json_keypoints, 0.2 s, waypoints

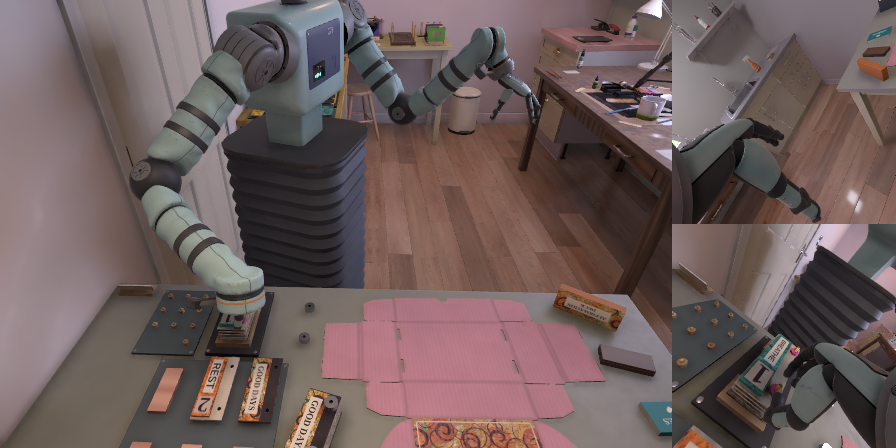R 99 -514 887, -20 -7 -98, -34 94 0, 14, tips 14 21 90, 14 58 91, 5 36 62. L 525 184 1116, 0 0 -100, -100 0 0, 81, tips 13 10 103, 18 -89 104, 3 -90 105. Base. Camera 527 -976 1519, -34 75 -57, 92 40 -3
{"right": {"points": [122.3, -505.2, 1004.4, 104.7, -529.6, 887.0, 93.0, -497.5, 887.1], "thumb": [13.8, 20.5, 90.4], "index": [14.3, 58.2, 91.1], "middle": [4.9, 36.5, 62.4]}, "left": {"points": [525.3, 183.4, 1235.9, 474.7, 183.6, 1116.0, 575.3, 183.6, 1115.8], "thumb": [12.8, 10.3, 103.3], "index": [17.8, -89.0, 104.3], "middle": [3.4, -89.5, 105.2]}, "base": [0.0, 0.0, 0.000]}

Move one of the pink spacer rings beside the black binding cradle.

{"right": {"points": [121.8, -505.6, 999.8, 104.1, -530.1, 882.4, 92.4, -497.7, 882.5], "thumb": [13.8, 20.4, 90.4], "index": [14.3, 58.3, 91.1], "middle": [4.9, 36.7, 62.9]}, "left": {"points": [525.1, 183.5, 1235.9, 474.7, 183.6, 1116.0, 575.3, 183.6, 1115.9]}}
